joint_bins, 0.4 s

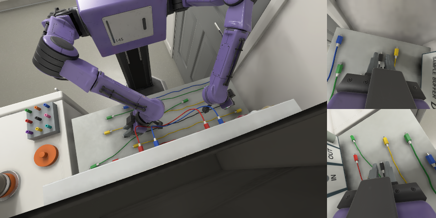R joints 118 3 42 88 76 106 -42, 496 -159 53, -1 -66 -76, -96 21 -17, 22. L joints 127 22 23 97 73 88 -62, 518 351 51, -1 64 -77, 100 1 0, 22. Torso joints 735. Base. Camera 717 -67 776, -34 13 -93, 34 94 0

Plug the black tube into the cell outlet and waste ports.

128 128 128 129 128 128 129 61 129 128 128 129 128 128 129 61 128 128 128 128
